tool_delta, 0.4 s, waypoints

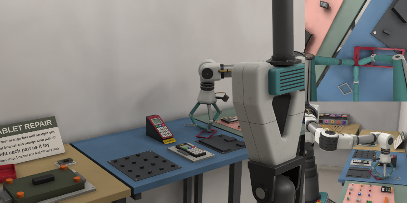R 230 630 1780, 0 100 0, -79 0 -61, 10, tips 0 -12 167, 11 7 167, -9 5 167. Base. Camera 608, 0 26 97, 100 1 0

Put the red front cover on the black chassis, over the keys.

R500500493500500500490t500503498i496497498m503498498 B500500500
